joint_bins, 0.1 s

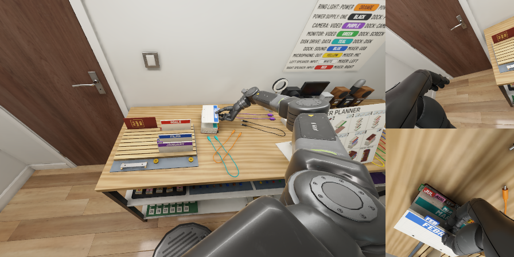R joints 77 65 -98 47 -33 70 -91, 532 -482 89, 53 83 -16, -16 -9 -98, 0, tips 15 39 124, 23 52 125, 6 54 125, -10 43 56, -22 41 51. L joints 32 120 19 117 121 -86 33, 271 340 477, 0 0 -100, -100 0 0, 96, tips 15 12 123, 21 -106 124, 4 -106 125, -13 -107 122, -28 -104 102. Torso joints 308. Base. Head -30 44. Camera 76 -42 581, 61 -36 -71, -50 -87 1

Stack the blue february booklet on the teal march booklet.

127 128 128 129 128 127 127 0 128 128 128 128 128 128 128 128 128 128 128 128 128 128 128 128 128 128 128 128 128 128 255 128 128 128 128 128 128 128 128 128 128 128 128 128 128 128 128 128 128 128 128 128
